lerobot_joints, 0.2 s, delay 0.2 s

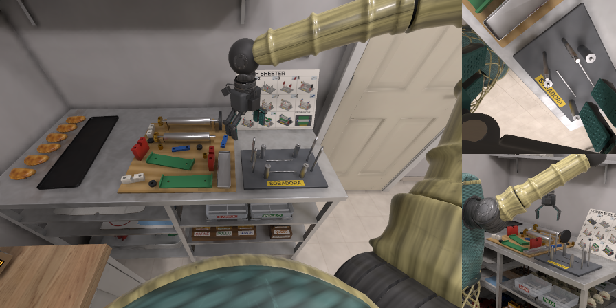R joints 144 45 39 121 -60 -73 33, 598 -243 1097, -7 -5 -100, 33 -94 2, 112. Torso joints 648. Base. Head -19 45. Camera 127 -27 1498, 66 -23 -71, -32 -95 0
{"j1.pos": 143.9, "j2.pos": 45.4, "j3.pos": 39.4, "j4.pos": 120.5, "j5.pos": -59.8, "j6.pos": -73.1, "j7.pos": 33.5, "grip.pos": 100, "t1.pos": 647.5, "forward.pos": 0.0, "left.pos": 0.0, "turn_left.pos": 0.0, "pan.pos": -18.9, "tilt.pos": 45.3}

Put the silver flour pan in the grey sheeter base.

{"j1.pos": 134.4, "j2.pos": 47.6, "j3.pos": 49.9, "j4.pos": 120.7, "j5.pos": -64.9, "j6.pos": -77.1, "j7.pos": 44.0, "grip.pos": 100, "t1.pos": 649.0, "forward.pos": 0.1, "left.pos": 0.0, "turn_left.pos": 0.0, "pan.pos": -18.9, "tilt.pos": 45.3}
